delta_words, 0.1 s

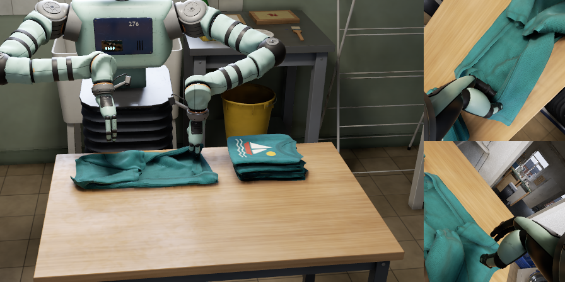R -277 813 1608, 0 100 0, 22 0 -98, 39, tips 12 14 104, 18 66 105, 3 66 106. L -42 899 1701, -6 82 58, -10 -58 81, 0, tips 13 -36 103, 18 -47 105, 3 -45 104. Base. Camera 941, 1 46 89, 100 -2 0

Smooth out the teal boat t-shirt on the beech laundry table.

R right 11 away 1 tipaway 2 ccw 6 tipleft 2 close 1t500500500i500499500m500499500 Lt501489496i499509496m500502499 B500500500
